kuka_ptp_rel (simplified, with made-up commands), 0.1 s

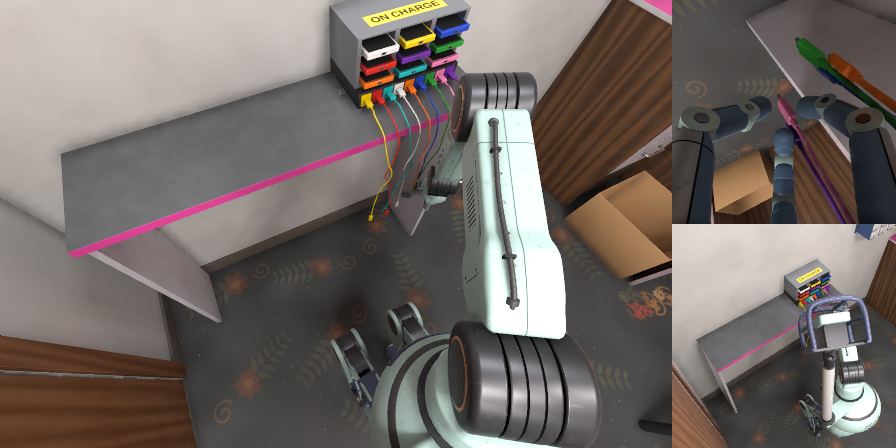R joints 32 66 92 4 -13 13, 434 -359 507, 31 -32 -90, 61 -66 44, 26, tips 0 -21 147, 18 11 146, -18 10 146. Torso joints 158. Base. Head -25 62. Camera 40 183 1389, 43 -20 -88, -42 -91 0

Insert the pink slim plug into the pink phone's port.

; hold
